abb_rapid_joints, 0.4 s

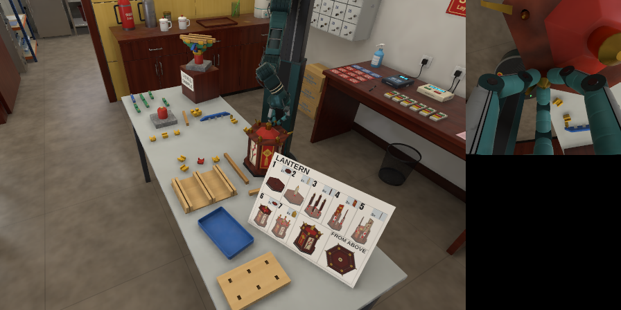R joints -19 44 67 41 -104 108, 546 237 212, -2 -1 -100, 26 -97 1, 11, tips 0 -13 151, 12 7 151, -13 7 151. Torso joints 747. Base. Camera 1599 638 896, -67 -40 -62, -53 85 2
MoveAbsJ [-19.3,44.1,67.0,41.2,-104.4,108.0], vmax, fine, tool0;
g_MoveTo 11.5;
Set_thumb [0.0,-13.1,150.8];
Set_index [12.4,7.1,150.9];
Set_middle [-12.8,7.4,151.1];
Set_torso [747.3];
Set_base [0.0,0.0,0.0];

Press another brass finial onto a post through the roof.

MoveAbsJ [-19.3,43.7,65.6,40.9,-103.3,106.9], vmax, fine, tool0;
g_MoveTo 11.3;
Set_thumb [-1.0,7.9,137.8];
Set_index [-14.6,-6.9,131.9];
Set_middle [15.3,-9.7,128.9];
Set_base [-0.2,0.0,0.0];
